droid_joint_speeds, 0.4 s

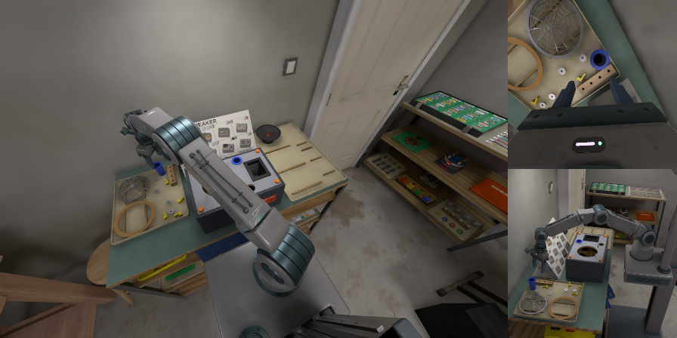R joints -26 57 -4 55 8 60 142, 699 312 1004, 11 12 -99, 86 -51 3, 66. Torso joints 593. Base. Camera -7 118 1599, 58 -27 -77, -42 -91 0

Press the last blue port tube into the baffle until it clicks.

[0.02, 0.55, -0.01, -0.83, 0.05, 0.24, 0.16, 0.40, 0.000, 0.000, 0.000, 0.000]
